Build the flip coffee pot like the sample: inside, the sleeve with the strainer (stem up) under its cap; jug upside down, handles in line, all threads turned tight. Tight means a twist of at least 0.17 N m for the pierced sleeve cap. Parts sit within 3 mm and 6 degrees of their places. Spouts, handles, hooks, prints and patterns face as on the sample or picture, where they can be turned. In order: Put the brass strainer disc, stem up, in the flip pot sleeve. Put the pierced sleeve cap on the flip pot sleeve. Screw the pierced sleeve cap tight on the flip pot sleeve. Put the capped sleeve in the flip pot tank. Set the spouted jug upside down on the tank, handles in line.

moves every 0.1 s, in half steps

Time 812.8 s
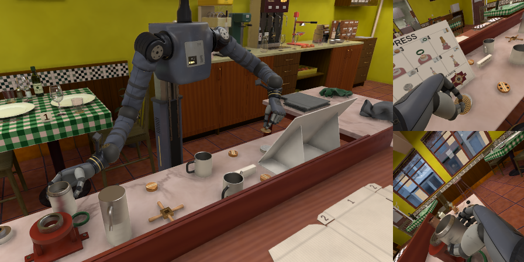C525 R398627412513522403401500487057t515510625i521582625m504582625r487579621l472579610e416612541 L578623530465593490473500596001t515466624i516445625m507456564r490459557l479459551e594582638

R580484537500460500500 L425450445500522500500
R580484537500462500500 L425450445500520500500r500498499l500499500e508504420
R580484537498462499500t501516498m500496499 L425450445500520500500
R577486538498462499500 L425448445500520500500
R576486540500462500500 L425448445500520500500
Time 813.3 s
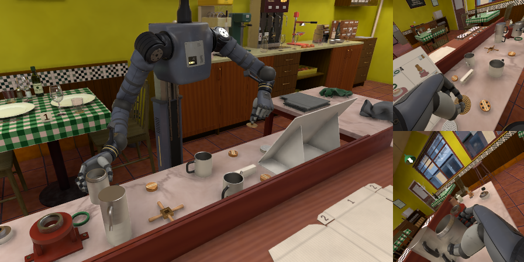C525 R421623423546522414412500453057t515510624i521582625m504582625r487579621l472579610e406606553 L558610515464593497492500600001t515466624i516445625m507455563r490457556l478458551e595584616

R578484541500460500500 L424448442499520502500
R578484541500460500500 L423450444499520502500
R578484541500462500500 L425450445500520500500
R577484542500462500500 L425450445500520500500
R577484542498462499500 L425450445498520499500
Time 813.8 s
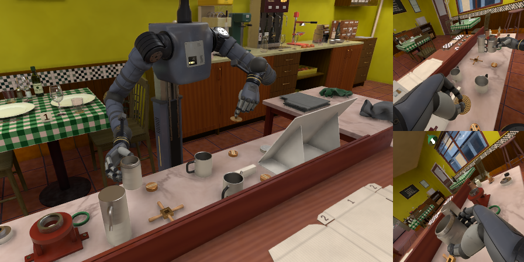C525 R443619435573522435434500425057t515510624i521582625m504582625r487579621l472579610e395598557 L538596500464593504511500599001t515466624i516445625m507455563r490457556l478458551e590580590

R576484544498462499500 L425448445498520499500
R576484544500462500500 L423448444500520500500
R576484544500462500500 L423450444500520500500
R576484544500462500500 L423456444499520502500e455454420
R575484546500462500500 L427466446499518502500e463440430
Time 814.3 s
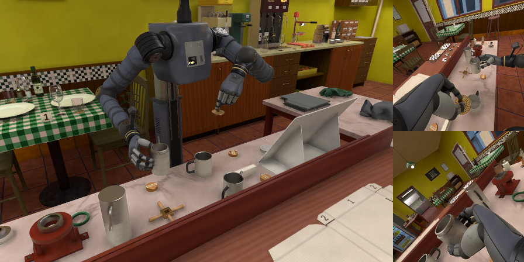C525 R465615448591522464464500407057t515510624i521582625m504582625r487579621l472579610e388591553 L517583485465593511530500595001t515466624i516445625m507455563r490457556l478458551e579570566

R576484549500462500500 L448494462498514499500e478452456
R576484549500462500500 L472520480498508499500e494472483
R576482549500462500500 L490526492e504488497
R577482551500462500500 L499518497e506492501
R574484552500462500500 L502510501
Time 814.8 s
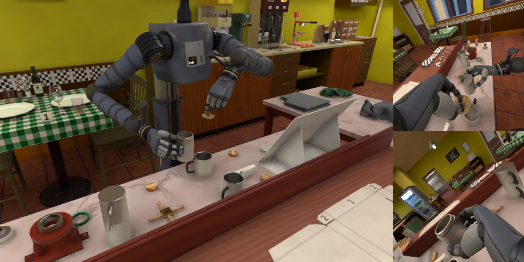C525 R486611462598522498498500400057t515510624i521582625m504582625r487579621l472579610e382586541 L509586480467593513537500593001t515466624i516445625m507455563r490457556l478458551e577562560

R572484551500462500500
R572484551500462500500
R571484550500462500500
R561486543500468500500
R547490535500476500500 Lt503487496
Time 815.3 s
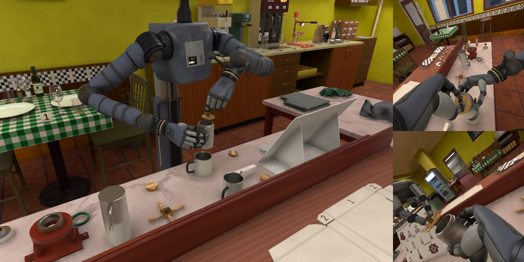C525 R504607477593521531531500405057t515510624i521582625m504582625r487579621l472579610e383582521 L509586480466593513537500593001t515466624i516445625m507455563r490457556l478458551e577562561

R529494523500486500500
R514496512500492500500t502516498i499491499r500499500
hold
hold
hold
